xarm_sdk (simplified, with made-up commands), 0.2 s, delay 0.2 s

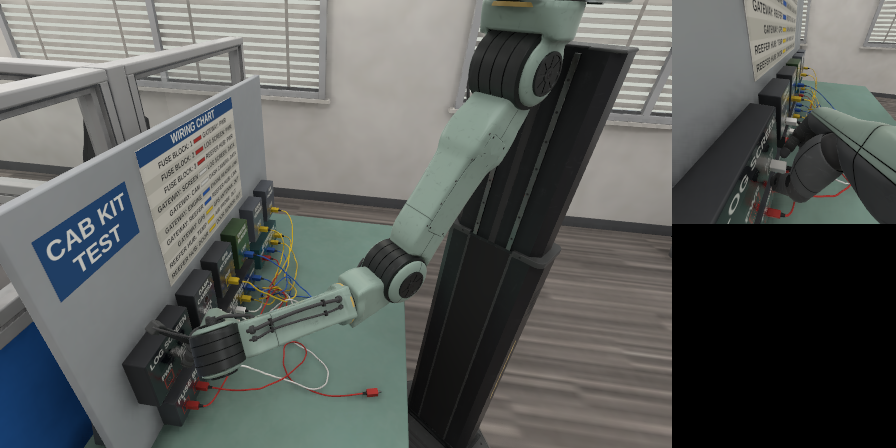R 616 -265 178, 35 -41 -84, -80 -60 -4, 15, tips 19 32 148, 21 81 150, 8 52 83, -13 50 73. Base. Camera 741 291 816, -58 -62 -53, -75 66 4
arm.set_servo_cartesian([616.2, -265.3, 177.8, -177.3, -32.6, -54.5])
arm.set_gripper_position(114)
arm.move_thumb(18.7, 32.0, 148.2)
arm.move_index(20.7, 81.0, 150.2)
arm.move_middle(8.3, 52.2, 83.4)
arm.move_ring(-13.5, 50.5, 73.2)
base.move(0.0, 0.0, 0.0)

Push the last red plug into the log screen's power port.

arm.set_servo_cartesian([613.0, -261.8, 187.5, -177.2, -32.6, -54.5])
arm.set_gripper_position(108)
arm.move_thumb(19.7, 32.2, 149.2)
arm.move_index(20.7, 80.4, 150.3)
arm.move_middle(8.3, 52.2, 86.4)
arm.move_ring(-13.4, 48.2, 80.0)
